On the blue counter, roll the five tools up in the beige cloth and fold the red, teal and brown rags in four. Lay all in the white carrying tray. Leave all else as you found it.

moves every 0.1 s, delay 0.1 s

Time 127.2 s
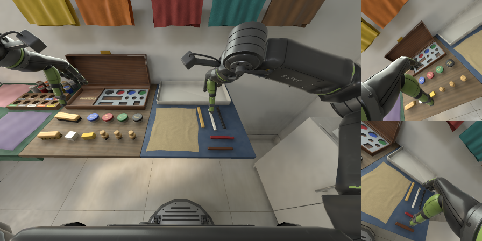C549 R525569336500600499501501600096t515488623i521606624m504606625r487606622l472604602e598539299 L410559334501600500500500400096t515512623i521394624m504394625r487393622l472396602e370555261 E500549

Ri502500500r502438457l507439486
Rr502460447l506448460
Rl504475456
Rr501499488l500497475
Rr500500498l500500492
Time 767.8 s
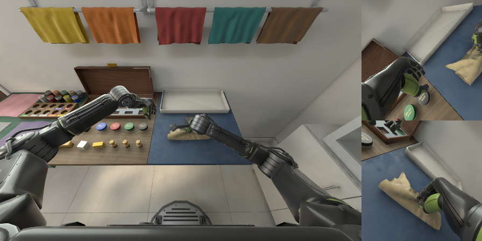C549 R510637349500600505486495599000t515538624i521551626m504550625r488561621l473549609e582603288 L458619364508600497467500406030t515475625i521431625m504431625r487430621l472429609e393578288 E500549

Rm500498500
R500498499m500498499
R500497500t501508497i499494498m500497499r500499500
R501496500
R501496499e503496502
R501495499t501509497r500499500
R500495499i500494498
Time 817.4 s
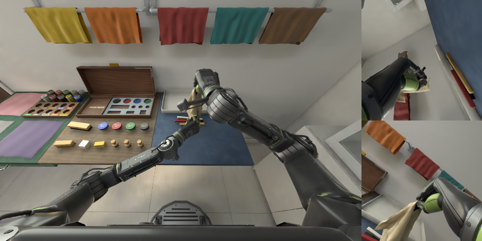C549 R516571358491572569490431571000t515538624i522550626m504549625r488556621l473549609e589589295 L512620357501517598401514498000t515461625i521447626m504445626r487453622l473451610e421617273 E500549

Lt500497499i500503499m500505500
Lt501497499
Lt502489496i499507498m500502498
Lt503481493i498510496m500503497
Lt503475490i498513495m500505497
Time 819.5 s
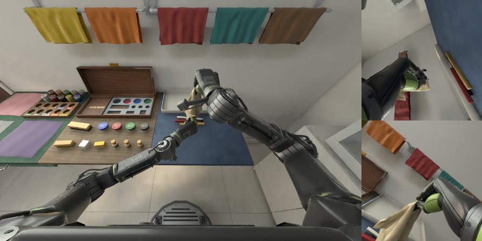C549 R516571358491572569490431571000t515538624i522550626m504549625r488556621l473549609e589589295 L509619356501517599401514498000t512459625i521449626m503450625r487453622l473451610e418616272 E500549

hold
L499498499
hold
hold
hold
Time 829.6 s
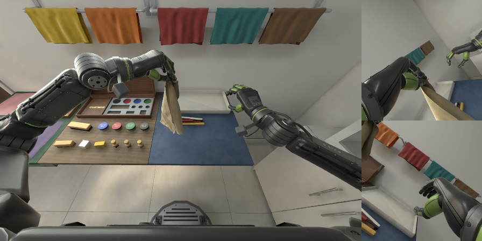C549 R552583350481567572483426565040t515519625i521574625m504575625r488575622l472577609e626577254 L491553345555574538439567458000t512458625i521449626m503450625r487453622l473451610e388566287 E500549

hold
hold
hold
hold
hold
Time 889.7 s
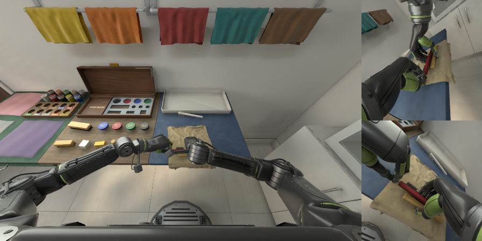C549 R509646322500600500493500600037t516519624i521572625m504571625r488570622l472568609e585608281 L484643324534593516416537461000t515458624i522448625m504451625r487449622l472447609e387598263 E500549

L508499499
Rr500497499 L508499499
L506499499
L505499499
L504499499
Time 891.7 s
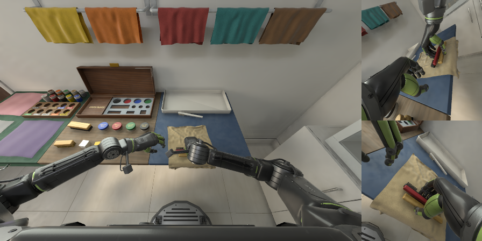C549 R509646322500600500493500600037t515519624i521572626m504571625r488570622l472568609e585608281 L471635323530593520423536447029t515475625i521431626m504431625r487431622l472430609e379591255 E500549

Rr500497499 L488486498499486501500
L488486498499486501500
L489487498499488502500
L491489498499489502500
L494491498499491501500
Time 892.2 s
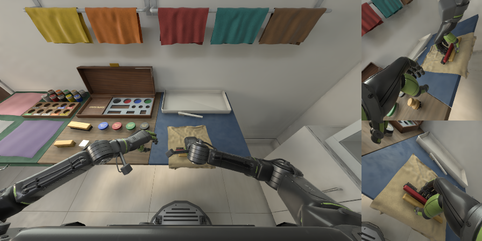C549 R509646322500600500493500600037t515519624i521572626m504571625r487570622l472568609e585608281 L463628322522595524438533429030t515476625i521431626m504431625r487430622l472429610e377591247 E500549

L496493498500494501500
L497495499500497501500
hold
hold
hold
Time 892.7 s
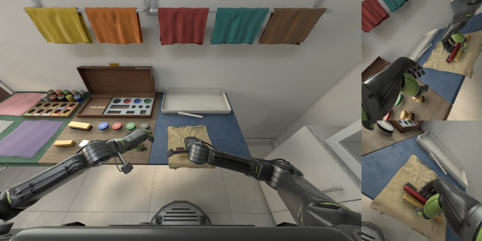C549 R509646322500600500493500600037t515519624i521572626m504571625r487570622l472568609e585608281 L460625322518595525445531423030t515476625i521431626m504431625r487430622l472429610e377592246 E500549

Rt501516497
hold
hold
Rr500498500
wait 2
Rr500497499
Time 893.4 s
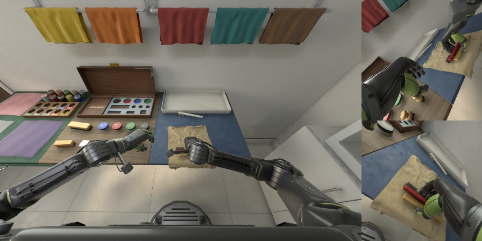C549 R509646322500600500493500600037t516519624i521572626m504571625r487570622l472568609e585608281 L460625322518595525445531423030t515476625i521431626m504431625r487430622l472429610e377592246 E500549

hold
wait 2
Ri500491498r501498500
hold
hold
Rr500497499
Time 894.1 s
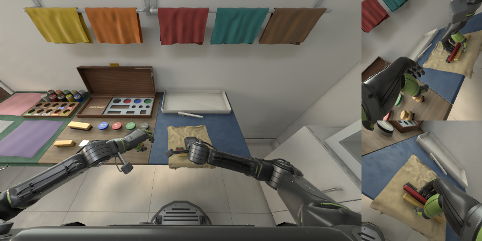C549 R509646322500600500493500600037t516519624i521572626m504571625r488570622l472568609e585608281 L460625322518595525445531423030t515476625i521431626m504431625r487430622l472429610e377592246 E500549

hold
hold
Rt500516497r500498500
hold
hold
Rr500497499
hold
hold
hold
hold
Rr500498500
hold
hold
Rr500497499
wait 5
R500500499t500512498i500493499m500497500r500498500
Rt500504500i500498500m500499500r500499500
R501499499t500499500i500501500m500501500r500501500l500501500
Rt500497500i500503500m500503500r500503500l500504500 L501499499
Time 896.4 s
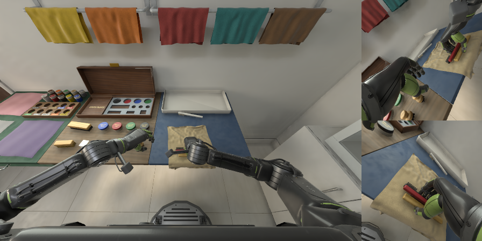C549 R509646322500600500493500600038t516519625i521572626m503572626r487570622l472568609e585608281 L460625322518595525445531423030t515476625i521431626m504431625r487430622l472429610e377592246 E500549

Rt500496500i500505500m500505500r500506500l500506500
Rt500495500i500507500m500507500r500509500l500513500
Rt499498500i500505500l501510500
Ri500502500
hold
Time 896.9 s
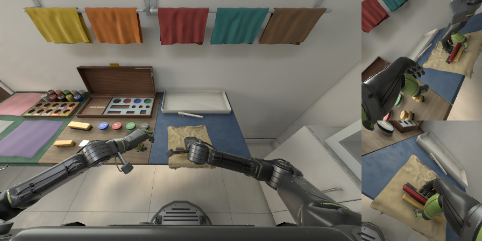C549 R509646322500600500493500600051t516513625i521579626m503579626r487579622l472580610e585608281 L460625322518595525445531423030t515476625i521431626m504431625r487430622l472429610e377592246 E500549

Rm501500500
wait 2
L501499499
hold
R501498499
R501495499
R500490500
R500485500
R500482500
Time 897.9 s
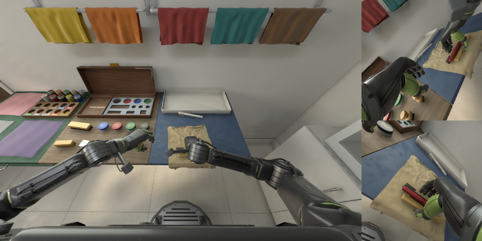C549 R509645322500600500493500600051t515514625i521579626m504580626r487580622l473582609e585608281 L460625322518595525445531423030t515476625i521431626m504431625r487430622l472429610e377592246 E500549

R501484500
R501488501t500506500i500494500m500494500r500494500l500495500
R502493506t500512500i500488500m500487500r500488500l500489500
R503497512t500512500i500488500r500488500l500489500
R504500520500501500500t500504499i500497499m500499499
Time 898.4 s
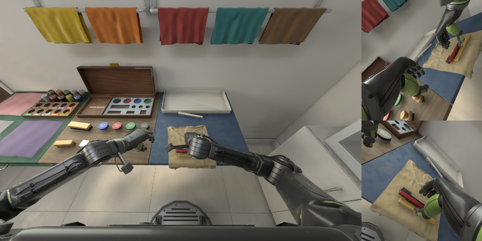C549 R509638324500600500493500600039t515519625i521573626m504574626r487574622l473576610e585606284 L460625322518595525445531423030t515476625i521431626m504431625r487430622l472429610e377592246 E500549

R505501527499503500500t501508498i500495499m500498499l500497500e498492509
R505501531499503500500t500501500i500497500
R506501534499503500500t500505499i500495499m500496499
R506501533500503500500t501508498i500494498m500496499
R505501529500502500500t500501500i500500499m500501500
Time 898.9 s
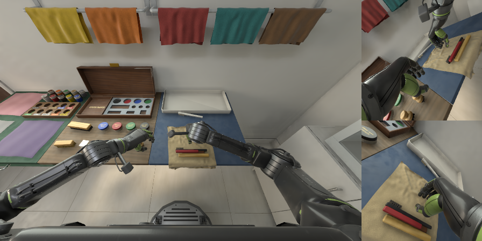C549 R512639339500600498498502600023t515528624i521565625m504567625r487567622l473569609e583603288 L460626322518595525445531423030t515476625i521431626m504431625r487430622l472429610e377592246 E500549

R504502523500502500500t500503499i500499500m500500501
R503503517t499494502i500505502m500501501
R502504510
R501505504
R501508502
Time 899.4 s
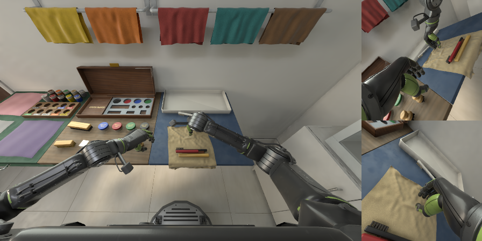C549 R513641351501600497500503600022t515529624i521566625m504566625r487567622l473569609e580601291 L460625322518595525445531423030t515476625i521431626m504431625r487430622l472429610e377592245 E500549

R501511501
R501511501
R501510501
R501507501
R500504501
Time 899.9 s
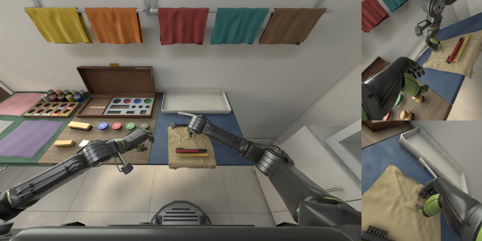C549 R513647352501600497500503600024t515527625i521566626m504566625r487567622l473569609e579603290 L460625322518595525445531423030t515476625i521431626m504431625r487430622l472429610e377592245 E500549

R501501502e500497503
R501500503
R501500504
R500500504i500501500
R501500504
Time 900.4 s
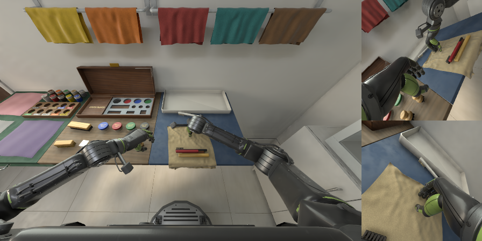C549 R513648354500600498500502600024t515527625i521565625m504566625r487567622l473569609e579602291 L460625322518595525445531423030t515476625i521431626m504431625r487430622l472429610e377592246 E500549

R502499504
R501499505
R501499505i501503500
R501499505
R501499505
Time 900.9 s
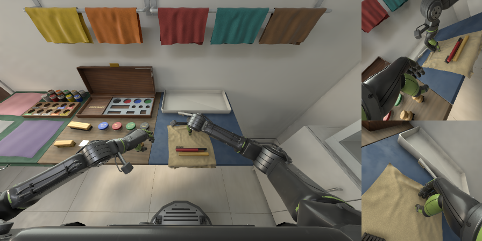C549 R513648357501600497500503600024t515527625i521565625m504566625r487567622l473569609e578601292 L460625322518595525445531423030t515476625i521431626m504431625r487430622l472429610e377592245 E500549

R500499504i500502501
R501499504
R501496504
R501492504
R501488505i500499500
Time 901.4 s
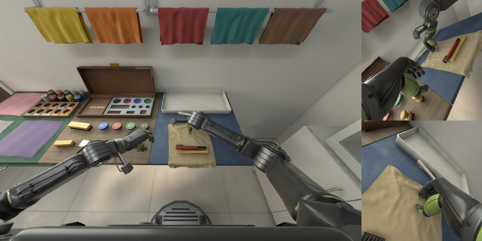C549 R513647360501600498500502600025t515527625i521568626m504566625r487567622l473569609e577601293 L460625322518595525445531423030t515476625i521431626m504431625r487430622l472429610e377592245 E500549

R501486504
R500486503
R500488502
R501493501
hold
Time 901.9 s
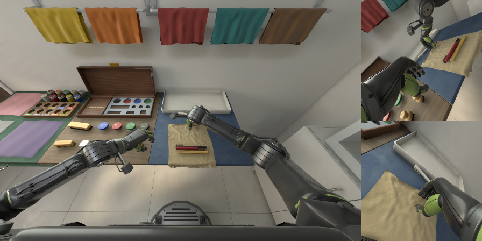C549 R513641362501600498500502600025t515527625i521567626m504566625r487567622l473569609e576598295 L460625322518595525445531423030t515476625i521431626m504431625r487430622l472429610e377592245 E500549

hold
R501498505502501500500
R502498511504502500500
R502498515505502500500
R502498519506502500500
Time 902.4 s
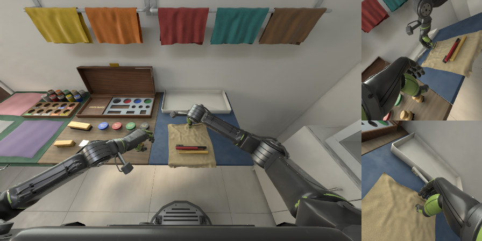C549 R513641365501600500502500600025t515527625i521567626m504566625r487567622l473569609e575598295 L460625322518595525445531423030t515476625i521431626m504431625r487430622l472429610e377592245 E500549

R502497521507503500500
R502497522508503500500
R502498522508503500500e492496505
R502498521508503500500e491495506
R502497520507503500500
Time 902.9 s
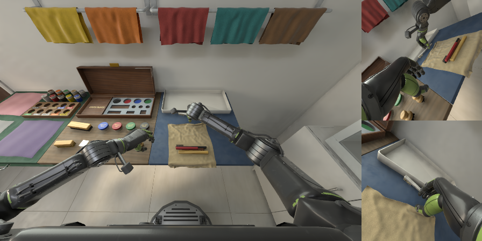C549 R514640377501599513507487599025t515527625i521567626m504566625r487567622l473569609e571597297 L460625322518595525445531423030t515476625i521431626m504431625r487430622l472429610e377592245 E500549

R502498517506503499500
R501498512504502500500
R501499508503501500500
R501500504
R501503501
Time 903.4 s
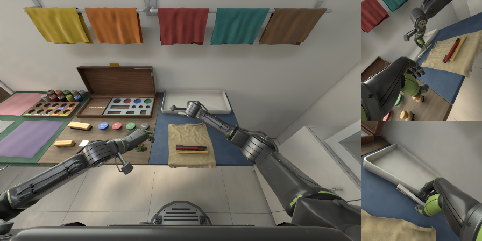C549 R515639386503598522511478597025t515527625i521567626m504566625r487567622l473569609e567595299 L461626322518595525445531423030t515476625i521431626m504431625r487430622l472429610e377592245 E500549

R501506501
R501508500
R501509500
R501509500
R501507499
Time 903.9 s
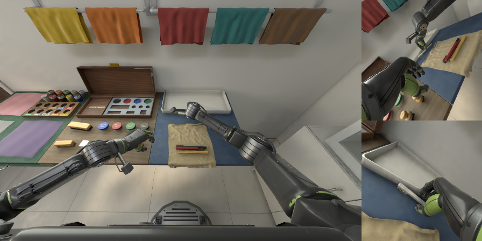C549 R515643387503598522511478597025t515527625i521567626m504566625r487567622l473569609e566596299 L461626322518595525445531423030t515476625i521431626m504431625r487430622l472429610e377592245 E500549

R501504499
R501502498
R501502497
R501502495i499499500
R501502493i499498499
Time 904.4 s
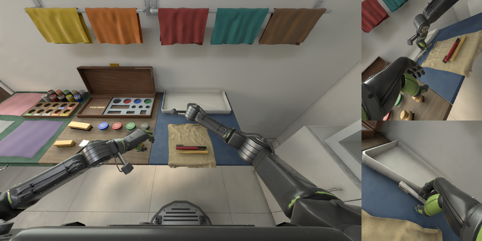C549 R514645387503597523511477597025t515527625i521568626m504566625r487567622l473569609e565597298 L460626322518595525445531423030t515476625i521431626m504431625r487430622l472429610e377592246 E500549

R501502491
R502502490i500496499
R502501490
R502501490
R501501492
